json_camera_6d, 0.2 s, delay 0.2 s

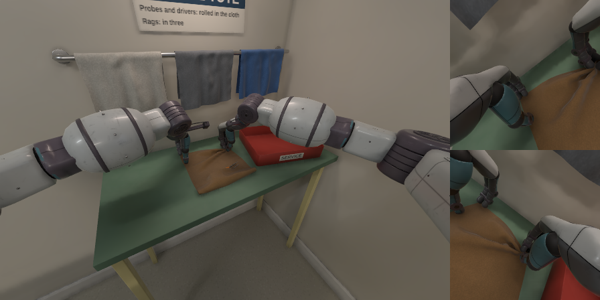R 10 -13 789, -1 83 56, -56 -47 68, 0, tips 23 50 151, 30 69 153, 6 69 153. L -178 22 732, -1 83 56, 35 53 -77, 47, tips 22 -24 153, 30 -91 155, 6 -92 155. Base. Head -17 33. Camera 438, 0 -84 -54
{"right": {"position": [0.010, -0.013, 0.789], "rotation": [-0.826, 0.304, -0.474, -0.563, -0.469, 0.681], "gripper": 0.000, "thumb": [0.023, 0.050, 0.151], "index": [0.030, 0.069, 0.153], "middle": [0.006, 0.069, 0.153]}, "left": {"position": [-0.178, 0.022, 0.732], "rotation": [0.936, -0.191, 0.295, 0.351, 0.529, -0.773], "gripper": 0.047, "thumb": [0.022, -0.024, 0.153], "index": [0.030, -0.091, 0.155], "middle": [0.006, -0.092, 0.155]}, "base": [0.000, 0.000, 0.000], "head": [-0.297, 0.576]}

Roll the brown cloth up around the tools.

{"right": {"position": [0.010, -0.011, 0.791], "rotation": [-0.826, 0.305, -0.474, -0.563, -0.467, 0.682], "gripper": 0.000, "thumb": [0.023, 0.056, 0.149], "index": [0.030, 0.064, 0.151], "middle": [0.006, 0.067, 0.152]}, "left": {"position": [-0.177, 0.025, 0.731], "rotation": [0.936, -0.190, 0.295, 0.351, 0.531, -0.771], "gripper": 0.031, "thumb": [0.022, -0.036, 0.151], "index": [0.030, -0.083, 0.154], "middle": [0.006, -0.087, 0.154]}, "base": [0.000, 0.000, 0.000], "head": [-0.297, 0.575]}
